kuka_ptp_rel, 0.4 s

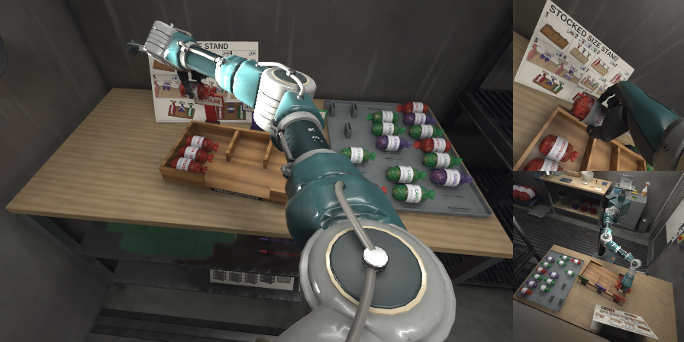R joints 79 51 -71 55 36 -80 71, 668 -549 1057, 4 -12 -99, 37 -92 13, 32, tips 15 14 124, 15 79 126, 6 45 63, -10 42 56, -22 42 51. Torso joints 753. Base. Head -55 48. Camera 100 -71 1473, 38 -55 -75, -82 -57 0

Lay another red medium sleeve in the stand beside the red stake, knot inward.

PTP_REL {A1 -6.17, A2 -0.50, A3 0.30, A4 -1.48, A5 -1.22, A6 5.28, A7 3.55}
GRIP(17.2)
